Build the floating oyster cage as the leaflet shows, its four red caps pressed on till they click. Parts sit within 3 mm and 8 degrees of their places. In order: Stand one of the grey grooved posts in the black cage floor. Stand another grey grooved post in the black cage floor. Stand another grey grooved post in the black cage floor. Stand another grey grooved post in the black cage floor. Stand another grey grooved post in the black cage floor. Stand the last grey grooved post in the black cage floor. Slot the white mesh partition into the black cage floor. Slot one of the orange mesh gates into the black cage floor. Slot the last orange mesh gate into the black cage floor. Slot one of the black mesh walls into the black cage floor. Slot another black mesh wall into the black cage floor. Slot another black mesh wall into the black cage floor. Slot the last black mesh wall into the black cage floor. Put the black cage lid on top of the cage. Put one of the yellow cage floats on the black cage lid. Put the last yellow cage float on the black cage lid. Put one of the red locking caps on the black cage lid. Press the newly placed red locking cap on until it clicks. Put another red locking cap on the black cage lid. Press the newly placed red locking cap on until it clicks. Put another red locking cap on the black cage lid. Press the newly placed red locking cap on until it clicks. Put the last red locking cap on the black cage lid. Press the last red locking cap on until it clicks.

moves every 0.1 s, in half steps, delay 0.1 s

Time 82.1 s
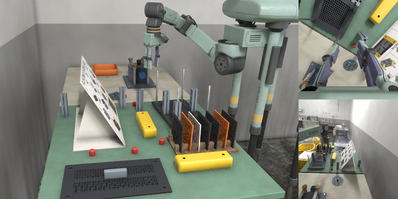C521 R503585587499600501430500429045e548547663

B506464499
B506467499
B505469500
B504474500
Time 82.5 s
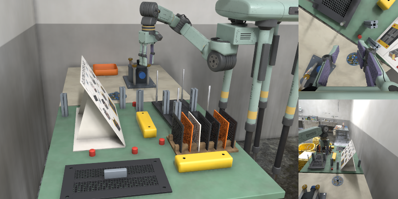C521 R497585602499600501430500429045e543547677

B504478500
B503483500
B502487500
B501492500
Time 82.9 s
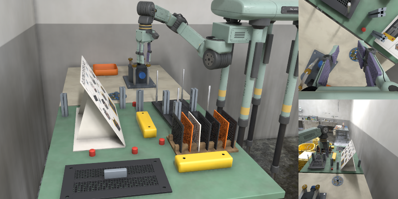C521 R494585610499600501430500429045e540547685

hold
hold
hold
hold
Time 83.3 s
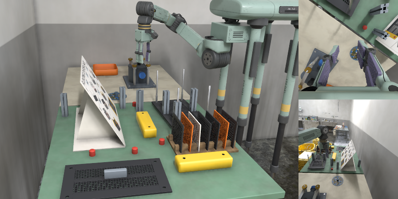C521 R494585611499600501430500429045e540547685

hold
R500514500
R500530500
R500554500
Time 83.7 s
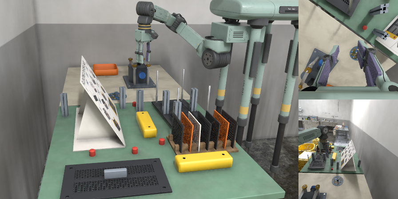C521 R494587611499600501430500429045e539548686

R499566498
R497550497500502500500
R491520492500504500500
R477494474500514500500
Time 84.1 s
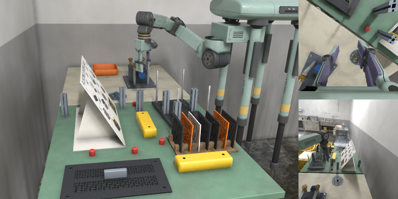C521 R493597611499600501429500429045e538552687

R460484454500524500500
R448488443500530500500
R444504438500532500500
R441522433498534501500
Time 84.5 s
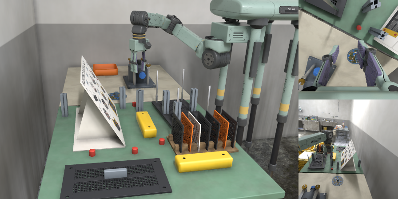C521 R485595601500600501418501443045e528547676

R438536432499536503500e436526439
R441542435501536502500e439536442
R445544442500532500500
R462536460499522503500
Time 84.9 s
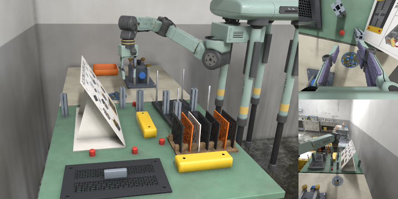C521 R472603587501600501406501465045e516552663

R480528477499512503500
R493516492
R497506497
hold
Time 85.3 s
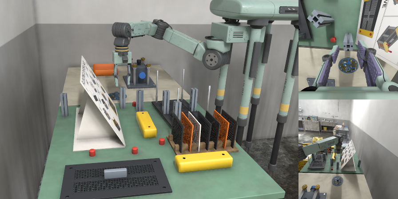C521 R468608583500600501404500473045e514554660

hold
R501510502
R501524502500502500500
R500538500
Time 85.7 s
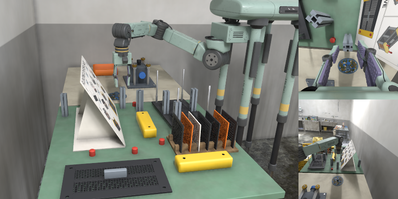C521 R468610583500600501404500473045e514555660

R500548500
R502542499
R500528500
R500512500
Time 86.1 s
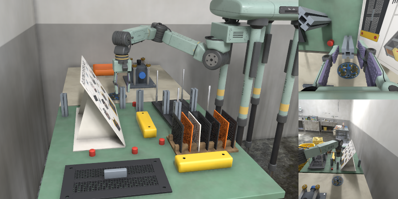C521 R468618583500600501404500473045e513558661

hold
R500500500
R500500500498500501470
hold
hold
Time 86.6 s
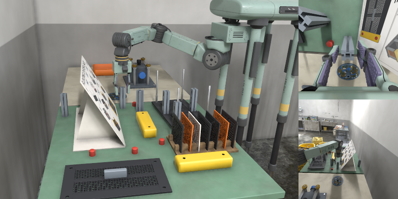C521 R468619583500600500404500473043e513559662

hold
hold
hold
hold
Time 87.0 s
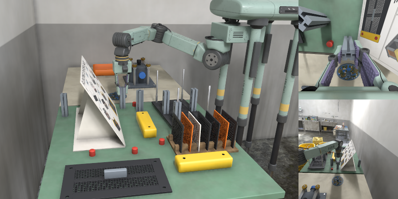C521 R468619583500600500404500473026e513559662

hold
R500492500
R500478500
R507456502
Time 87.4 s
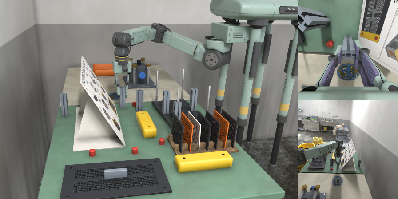C521 R468618583500600500404500473025e513558662

R520434504
R530418507
R539410509
R540406508
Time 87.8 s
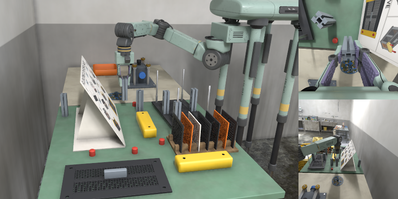C521 R473603584499600500404499473025e517550663

R542402507
R543402509
R543404509
R541408510
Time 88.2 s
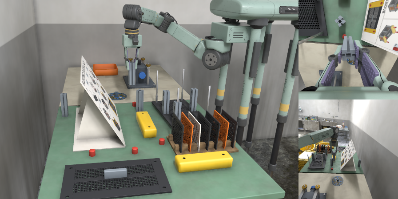C521 R482583586499600500404499473025e523541664

R540408508
R545420509e508486498
R554440512e504500507
R570468515e517498520
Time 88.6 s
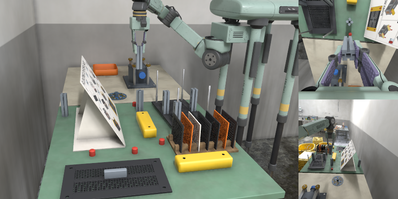C521 R491565587499600499404499473025e527536665

R586490518
R586510518
R564526515501500497500
R539534509
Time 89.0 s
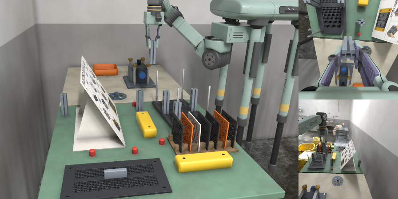C521 R508564591499600500404499473025e533537672

R516528503
R504518501
hold
hold
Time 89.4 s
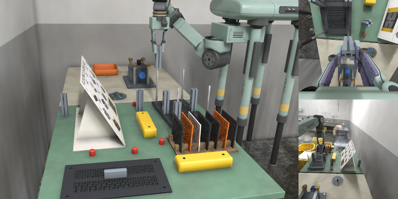C521 R511569592500600500404500473025e533538674

hold
R499506498499500503500
R499510498
R500512500
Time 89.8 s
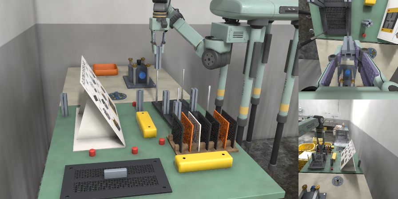C521 R511570591499600500404499473025e533539674

R500512500
R500514500
R500516500
R500530500
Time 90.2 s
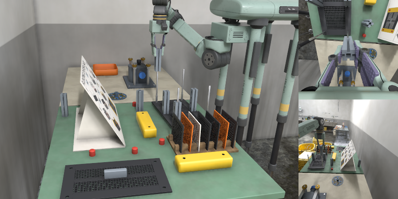C521 R511573592499600500404499473025e532540675

R502548499
R500566500
R500574500
R500580500
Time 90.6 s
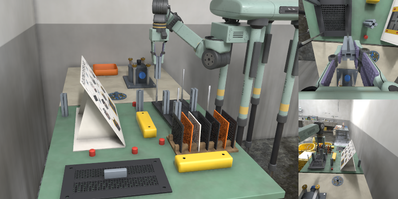C521 R511586591499600500404499473025e531546677

R500580500
R500580500
R500580500
R500576500498500501500
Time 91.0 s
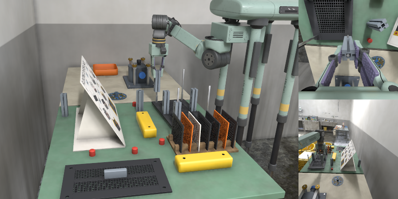C521 R511603591499600500404499473025e529553679

R500568500e499520509
R500546500e499512504
R500524500e499510503
R500510500
